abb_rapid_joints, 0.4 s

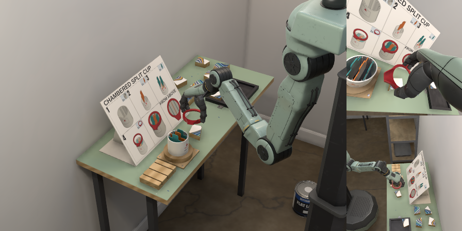R joints 13 7 110 6 -80 -10, 604 -83 134, 1 -1 -100, 100 -4 1, 82, tips 20 8 149, 31 110 150, 7 109 150, -13 52 67. Torso joints 778. Camera -569 1154 1390, 58 -55 -60, -70 -71 -2
MoveAbsJ [13.2,7.2,109.5,6.1,-79.8,-10.2], vmax, fine, tool0;
g_MoveTo 82.1;
Set_thumb [19.6,8.0,148.9];
Set_index [30.6,109.9,150.0];
Set_middle [7.3,108.5,149.6];
Set_ring [-13.4,51.8,67.3];
Set_torso [777.7];

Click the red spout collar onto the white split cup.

MoveAbsJ [13.3,9.1,109.0,22.9,-88.3,-34.9], vmax, fine, tool0;
g_MoveTo 67.4;
Set_thumb [22.3,47.2,142.7];
Set_index [29.8,89.9,150.0];
Set_middle [7.3,88.8,147.4];
Set_ring [-13.4,51.9,67.2];
